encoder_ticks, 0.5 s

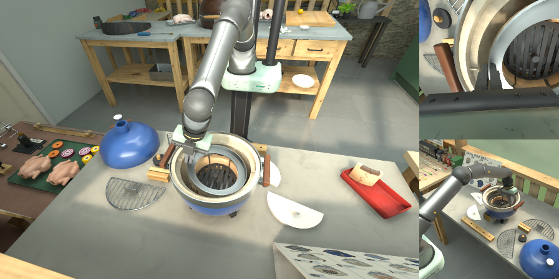R joints -1 60 -9 57 -7 62 0, 724 -83 168, 0 -23 -97, 0 97 -23, 3. Torso joints 583. Base. Camera 1109 106 644, -70 -21 -68, -25 97 -4
2031,2727,1948,2702,1972,2759,2046,3,583,0,0,2048

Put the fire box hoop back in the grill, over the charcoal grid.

2034,2756,1945,2706,1967,2725,2051,0,582,0,0,2048
